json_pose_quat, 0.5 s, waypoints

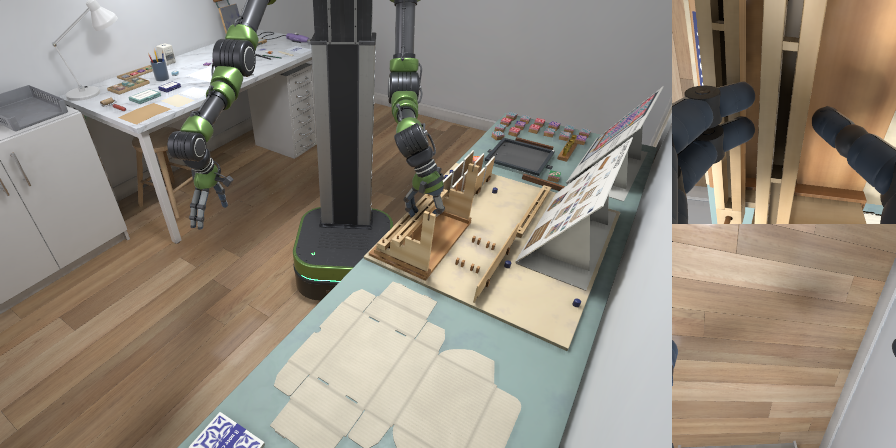R 692 -326 137, 19 -3 -98, 96 -22 19, 126, tips 0 -75 146, 12 74 147, -12 74 147. L 612 294 104, -3 -6 -100, 50 86 -6, 34, tips 0 26 145, 12 -25 146, -12 -25 147. Base. Camera 1711 167 914, -78 -10 -61, -10 99 -3
{"right": {"position": [0.692, -0.326, 0.137], "rotation": [0.071, 0.779, 0.620, 0.063], "gripper": 0.126, "thumb": [0.000, -0.075, 0.146], "index": [0.012, 0.074, 0.147], "middle": [-0.012, 0.074, 0.147]}, "left": {"position": [0.612, 0.294, 0.104], "rotation": [0.005, -0.259, -0.965, 0.032], "gripper": 0.034, "thumb": [0.000, 0.026, 0.145], "index": [0.012, -0.025, 0.146], "middle": [-0.012, -0.025, 0.147]}, "base": [0.000, 0.000, 0.000]}

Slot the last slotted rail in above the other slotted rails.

{"right": {"position": [0.692, -0.325, 0.137]}, "left": {"position": [0.612, 0.299, 0.146], "rotation": [0.006, -0.259, -0.965, 0.025], "gripper": 0.038, "thumb": [0.000, 0.028, 0.146], "index": [0.012, -0.028, 0.146], "middle": [-0.012, -0.027, 0.146]}}
